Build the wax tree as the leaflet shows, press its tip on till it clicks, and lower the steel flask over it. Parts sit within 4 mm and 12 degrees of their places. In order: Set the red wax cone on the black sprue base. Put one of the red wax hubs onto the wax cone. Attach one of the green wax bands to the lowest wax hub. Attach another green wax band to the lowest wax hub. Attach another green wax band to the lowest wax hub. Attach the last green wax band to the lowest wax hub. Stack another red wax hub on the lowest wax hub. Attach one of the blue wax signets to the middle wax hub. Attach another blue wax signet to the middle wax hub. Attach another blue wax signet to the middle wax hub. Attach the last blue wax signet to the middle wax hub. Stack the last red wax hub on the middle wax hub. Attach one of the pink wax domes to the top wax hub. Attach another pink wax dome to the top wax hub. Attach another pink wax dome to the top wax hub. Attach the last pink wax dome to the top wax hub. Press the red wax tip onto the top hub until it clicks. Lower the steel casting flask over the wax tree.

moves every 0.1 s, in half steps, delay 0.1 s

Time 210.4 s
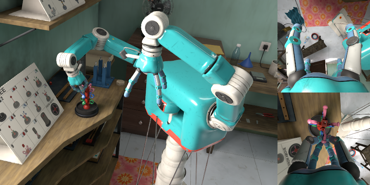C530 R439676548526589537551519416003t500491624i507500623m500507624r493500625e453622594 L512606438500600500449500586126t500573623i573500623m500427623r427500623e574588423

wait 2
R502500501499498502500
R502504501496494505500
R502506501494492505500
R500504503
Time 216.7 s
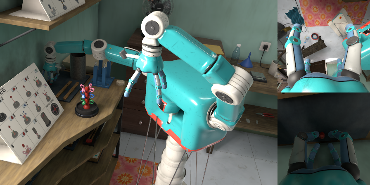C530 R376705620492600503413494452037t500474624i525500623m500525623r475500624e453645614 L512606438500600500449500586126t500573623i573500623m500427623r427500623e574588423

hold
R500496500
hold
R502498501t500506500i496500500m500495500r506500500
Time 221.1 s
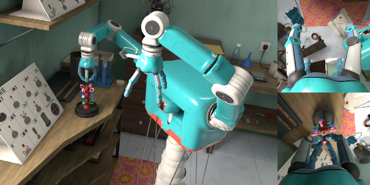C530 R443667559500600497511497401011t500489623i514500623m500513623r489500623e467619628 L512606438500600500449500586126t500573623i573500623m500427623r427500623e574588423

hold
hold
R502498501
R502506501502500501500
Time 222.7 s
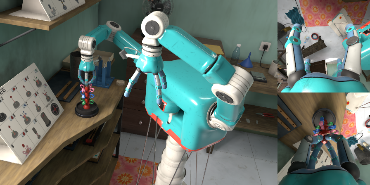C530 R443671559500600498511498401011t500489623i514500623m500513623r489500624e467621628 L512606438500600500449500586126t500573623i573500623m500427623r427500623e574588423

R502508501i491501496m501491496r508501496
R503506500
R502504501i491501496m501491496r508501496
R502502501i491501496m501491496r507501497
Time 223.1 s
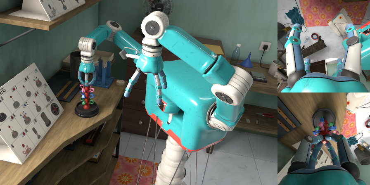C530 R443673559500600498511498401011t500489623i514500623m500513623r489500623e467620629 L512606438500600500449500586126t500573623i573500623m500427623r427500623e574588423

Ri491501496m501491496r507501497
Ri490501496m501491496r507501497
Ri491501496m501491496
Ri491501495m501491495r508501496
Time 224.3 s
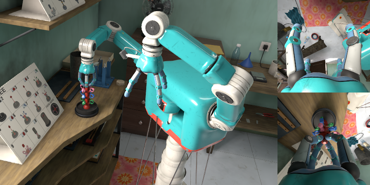C530 R443675559500600497511498401011t500489623i514500623m500513623r490500623e467621629 L513606438500600500449500586126t500573623i573500623m500427623r427500623e574588423

Ri491501496m502491496r507501497
Ri491501496m502491496r507501497
Ri491501496m502491496r507501497
R502504501i491501496m502491496r507501497
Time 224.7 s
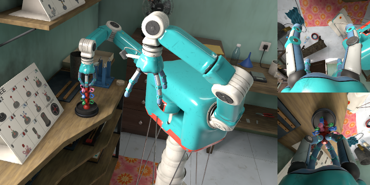C530 R443675559500600497511498401011t500489623i514500622m500513623r490500623e467621629 L513606438500600500449500586126t500573623i573500623m500427623r427500623e574588423

R502498501i491501496m502491496r507501497
R502494501i491501496m502491496r507501497
R502492501i491501496m502491496r507501497
R502492501i491501496m502491496r507501497
Ri490501495m502491496r507501496
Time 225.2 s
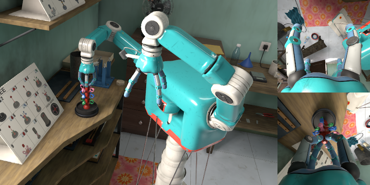C530 R443674559500600498511498401011t500489623i514500623m500514623r489500624e467621629 L512606438500600500449500586126t500573623i573500623m500427623r427500623e574588423

Rt500505497i490501495m502490495r507501496
Ri490501495m502490495r507501496
Ri490501495m502490495r507501496
Ri490501495m502490495r507501496
Ri490501495m502490495r507502496
Ri490501495m502490495r507502497
Ri490502495m502490495r507502497
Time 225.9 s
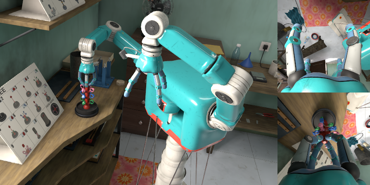C530 R443674559500600498511498401011t500489623i514500623m500514623r489500624e467621629 L512606438500600500449500586126t500573623i573500623m500427623r427500623e574588423

R502496501i490502495m502490495r507502497
Ri490502495m502490495r507502496
Ri491502496m502490496r507502497
Ri490502496m502490496r507502497
Rt500503498i494501497m501494497r504501498
Rt500501500i499500500m500499500r501500500
Rt500499500i501500500m500501500r499500500
Rt500498500i502500500m500503500r497500500
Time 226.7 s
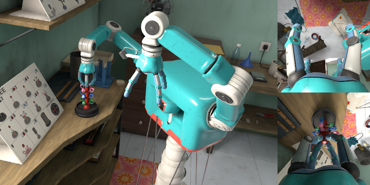C530 R443674559500600498511498401014t500488623i516500623m500515624r488500624e467621629 L512606438500600500449500586126t500573623i573500623m500427623r427500623e574588423

R502498501t500496499i503500499m500504499r496500499
Rt500495499i505500499m500504499r493500499
Rt500495500i503500500m500502500
Ri501500501m500501500r496500500
hold
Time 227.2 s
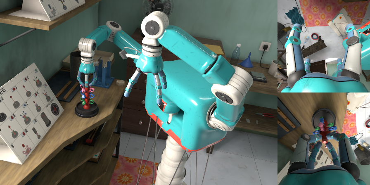C530 R443674559500600498511498401023t500482622i519500623m500519623r482500623e467621629 L512606438500600500449500586126t500573623i573500623m500427623r427500623e574588423

hold
R502484501t500493500i506500500m500507500r493500500
R499472504t500484500i515500500m500516500r484500500
R494472521500508500500t500477500i523500500m500523500r477500500
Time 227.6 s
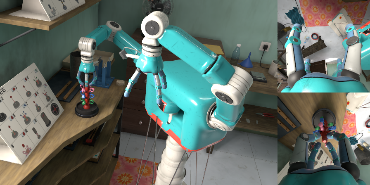C530 R443671559500600498511498401036t500475623i524500623m500524623r476500623e467620629 L512606438500600500449500586126t500573623i573500623m500427623r427500623e574588423

R489480542500518500500t500474500i527500500m500527500r473500500
R481486568500530500500t500474500i528500500m500528500r472500500
R474490588501538498500t500476500i526500499m500527499r474500499
R469492602501542498500t500484500i518500499m500518499r482500499
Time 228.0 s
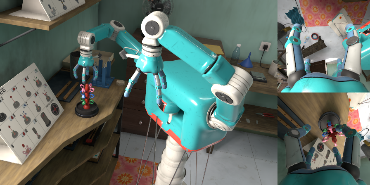C530 R439668573500600498490498401100t500442624i556500624m500556624r444500624e473622637 L512606438500600500449500586126t500573623i573500623m500427623r427500623e574588423

R467492608502546501500t500491500
R467492610502548501500
R468492609501546498500t500499500
R467494608501546498500t500501500
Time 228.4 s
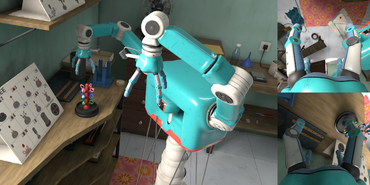C530 R432667594500600498460498408118t500434623i565500623m500565623r435500623e481624645 L512606438500600500449500586126t500573623i573500623m500427623r427500623e574588423

R467494608502546501500
R467494608502546501500
R467492608500546500500
R467494608501546498500
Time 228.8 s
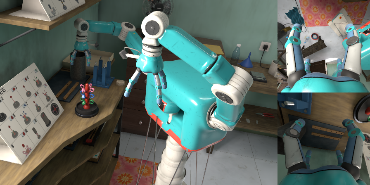C530 R425667618500600499431499428117t500435623i565500623m500565623r434500623e488626650 L512606438500600500449500586126t500573623i573500623m500427623r427500623e574588423

R467496610503546500500
R467496608502546501500
R469496602502544501500
R472498587502538501500
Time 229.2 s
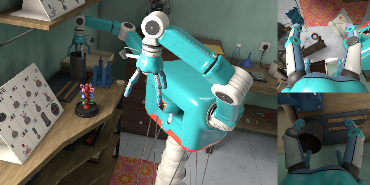C530 R416666645500600499408500460117t500435623i565500623m500565623r434500623e487626650 L512606438500600500449500586126t500573623i573500623m500427623r427500623e574588423

R478500569502530501500
R488504546500520500500
R494506525500510500500
R497504510
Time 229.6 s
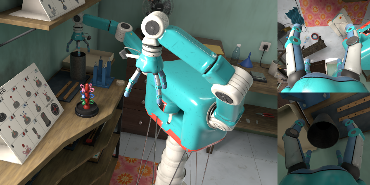C530 R413667656500600499403500476117t500435623i565500623m500565623r434500623e484627648 L512606438500600500449500586126t500573623i573500623m500427623r427500623e574588423

hold
hold
hold
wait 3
R500506500t500502500i497500501m500496501r504500501
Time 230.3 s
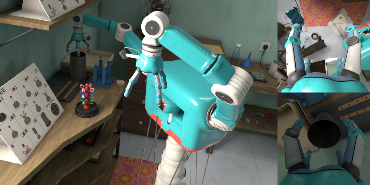C530 R413667656500600500403500476117t500435623i565500623m500565623r434500623e484627648 L512606438500600500449500586126t500573623i573500623m500427623r427500623e574588423

R500516497t500506501i491500502m500490502r510500502
R501528498t500501500i498500500m500497500r503500500
R500534500t500504501i494500501m500493501r506500501
R500530500t500499500i501500500m500500499r500500499
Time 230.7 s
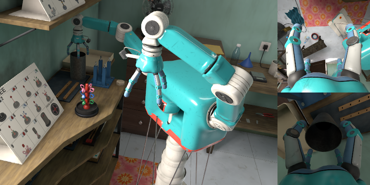C530 R413673656500600500403500476108t500438624i561500624m500559624r440500624e484627648 L512606438500600500449500586126t500573623i573500623m500427623r427500623e574588423

R500520500t500504501i494500501m500494501r506500501
R502508501t500498499i503500499m500505499r496500499
hold
hold
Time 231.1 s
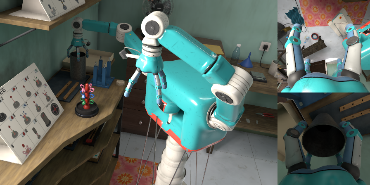C530 R413676656500600500403500476108t500438624i560500624m500560624r440500624e485627649 L512606438500600500449500586126t500573623i573500623m500427623r427500623e574588423

hold
Rt500508500i497500500m500496500r504500500
Rt500508500
Rt500505500i497500500m500495500r505500500
Rt500501500i497500500m500495500r505500500
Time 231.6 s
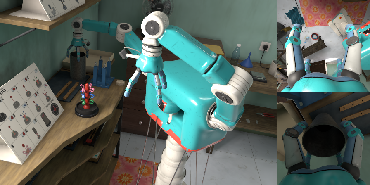C530 R413676656500600500403500476101t500443623i559500624m500558623r442500623e485627649 L512606438500600500449500586126t500573623i573500623m500427623r427500623e574588423

Rt500496500i497500500m500495500r505500500
Ri497500500m500495500r505500500
Ri497500500m500501500r499500500
Rt500505500i495500500m500493500r507500500
Rt500517500i479500500m500477499r523500499
Rt500527498i464500495m500462494r538500494
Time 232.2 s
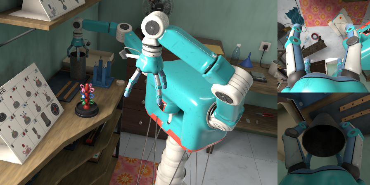C530 R413676656500600500403500476097t500444623i556500623m500554623r446500623e485627649 L512606438500600500449500586126t500573623i573500623m500427623r427500623e574588423

Rt500528497i459500493m500458492r542500492
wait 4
R503486500
R504474495
R511470478500494500500
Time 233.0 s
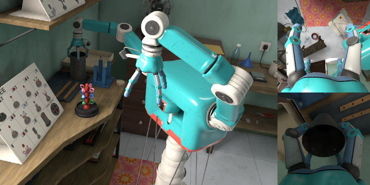C530 R413676656500600500403500476095t500445623i555500624m500553623r447500623e485627649 L512606438500600500449500586126t500573623i573500623m500427623r427500623e574588423

R524470455500488500500
R535468434500482500500
R544468421500476500500
R550472413499474502500
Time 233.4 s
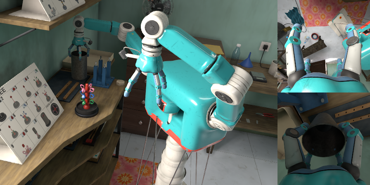C530 R418671644500600500406500466095t500445623i555500624m500553623r447500623e490626652 L512606438500600500449500586126t500573623i573500623m500427623r427500623e574588423

R556474409500472500500
R557476410500472500500
R560476413500472500500
R564472418498470499500
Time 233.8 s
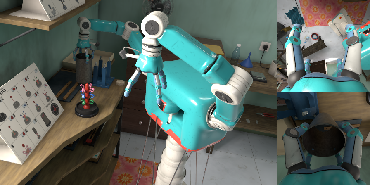C530 R430667625499600501416500447095t500445623i555500624m500553623r447500623e495625654 L512606438500600500449500586126t500573623i573500623m500427623r427500623e574588423

R566466419498470499500e502508504
R562456421500468500500e491504498
R555444424500466500500
R542434424498468499500
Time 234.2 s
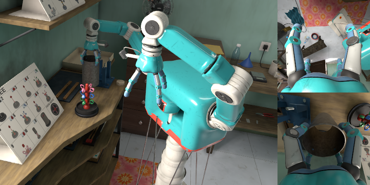C530 R443660607499600501431500428095t500445623i555500624m500553623r447500623e494625653 L512606438500600500449500586126t500573623i573500623m500427623r427500623e574588423

R525426424498470499500
R512418424498470499500
R504416428500470500500
R501426436500474500500e446472445
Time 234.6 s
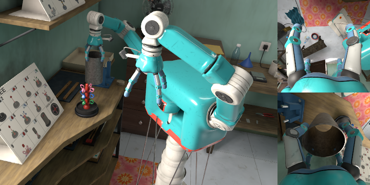C530 R447645590500600500449500414095t500445623i555500624m500553623r447500623e481621644 L512606438500600500449500586126t500573623i573500623m500427623r427500623e574588423

R497438440498478499500e464462448
R496448439500478500500e474454448
R492456424500474500500e471454438
R489466414500472500500e469460432
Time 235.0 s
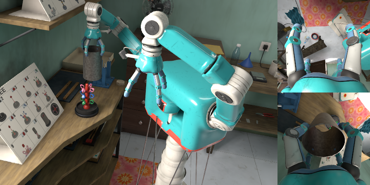C530 R446633576500600500466500406095t500445623i555500624m500553623r447500623e474612631 L512606438500600500449500586126t500573623i573500623m500427623r427500623e574588423

R489478422500474500500e472472437
R492486441500480500500e479484452
R496496462500488500500e486492469
R500500477500494500500e492496481
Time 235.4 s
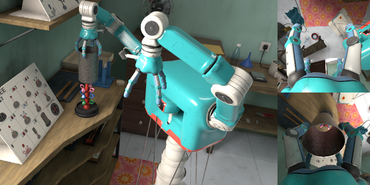C530 R443631561501600500483501401095t500445623i555500624m500553623r447500623e469608620 L512606438500600500449500586126t500573623i573500623m500427623r427500623e574588423

Re499498494
R501492498
R502490501499500502500i460501493r541501491
Ri460501493r541501491
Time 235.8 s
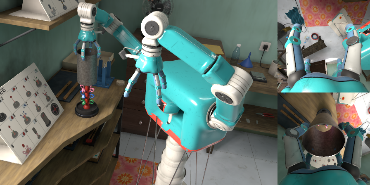C530 R443631559501600500484501401095t500445623i555500624m500553623r447500623e468607619 L512606438500600500449500586126t500573623i573500623m500427623r427500623e574588423

Ri460501493r541501491
Ri460501493r541501491
Ri460501493m501459491r541501491
Ri460501493m501459491r541501491
Ri460501492m501459491r541501491
Ri460501492m501459491r541501491
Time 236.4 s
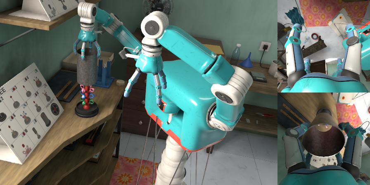C530 R443631559501600500485500401095t500445623i555500624m500553623r447500623e468607619 L512606438500600500449500586126t500573623i573500623m500427623r427500623e574588423

Ri460501493m501459491r541501491
Ri460502493m501459491r541501491
R506492502i460502492m501459491r541502491
Ri460502492m501459491r541502491
Ri460502493m501459491r541502491
Ri460502493m501459491r541502491
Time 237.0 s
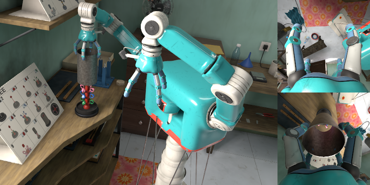C530 R443631559501600500485500401095t500445623i555500624m500553623r447500623e468607619 L512606438500600500449500586126t500573623i573500623m500427623r427500623e574588423

Ri460502492m501459491r541502491
Ri460502492m501459491r541502491
R503500500i460502492m501459491r541502491
R501508498498500499500i460502493m501459491r541502491
R500518500i460502493m501459491r541502491
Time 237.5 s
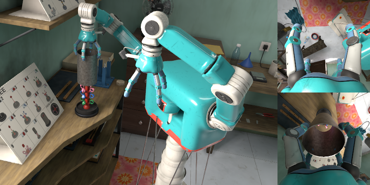C530 R443633558501600500484500401095t500445623i555500624m500553623r447500623e468608620 L512606438500600500449500586126t500573623i573500623m500427623r427500623e574588423

R500528500i460502492m501459491r541502491
R500538500i460502492m501459491r541502491
R500544500i460502492m501459491r541502491
R502548501i460502493m501459491r541502491
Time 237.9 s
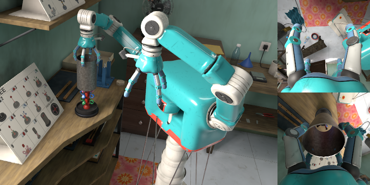C530 R442643558501600500484500401095t500445623i555500624m500553623r447500623e468611622 L512606438500600500449500586126t500573623i573500623m500427623r427500623e574588423

R503548500i460502493m501459491r541502491
R504548501i460502492m501459491r541502491
R503548500i460502492m501459491r541502491
R502546501i460502492m501459491r541502491
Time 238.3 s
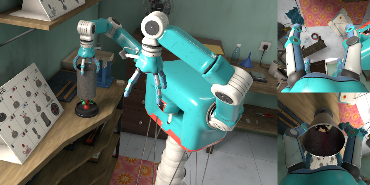C530 R443655558501600500484500401095t500445623i555500624m500553623r447500623e467615625 L512606438500600500449500586126t500573623i573500623m500427623r427500623e574588423

R502546501i460502493m501459491r541502491e501508508
R502538501i460502493m501459491r541502491
R504524501i460502492m501459491r541502491
R504510501i460502492m501459491r541502491
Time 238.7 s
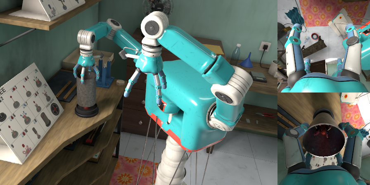C530 R443665558501600500484500401095t500445623i555500624m500553623r447500623e467617626 L512606438500600500449500586126t500573623i573500623m500427623r427500623e574588423

Ri460502492m501459491r541502491
Ri460502493m501459491r541502491
Ri460502493m501459491r541502491
Ri460502492m501459491r541502491
Ri460502492m501460491r541502491
Ri460502492m501460491r541502491
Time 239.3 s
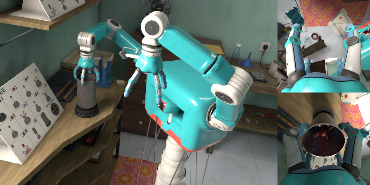C530 R443666558501600500484500401095t500445623i555500624m500553623r447500623e467618626 L512606438500600500449500586126t500573623i573500623m500427623r427500623e574588423

Ri460502492m501459491r541502491
Ri460502492m501459491r541502491
R502496501i460502492m501460491r541502491
R503500502i460502492m501460491r541502491
R503502502i460503492m501460491r541502491
R503504502i460503492m501459491r541502491
